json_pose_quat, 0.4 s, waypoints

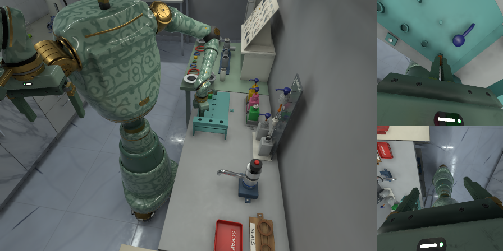R 279 -361 522, 0 0 -100, -72 -69 -1, 110. L 270 274 38, 1 1 -100, 84 -54 0, 6. Base. Camera 782 -453 880, -44 53 -72, 78 63 -1
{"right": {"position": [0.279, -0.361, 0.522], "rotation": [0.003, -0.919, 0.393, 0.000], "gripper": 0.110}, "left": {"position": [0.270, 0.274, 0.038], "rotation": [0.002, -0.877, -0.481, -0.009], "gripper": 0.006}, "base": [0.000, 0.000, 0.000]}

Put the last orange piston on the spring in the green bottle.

{"left": {"position": [0.286, 0.285, 0.071], "gripper": 0.000}}
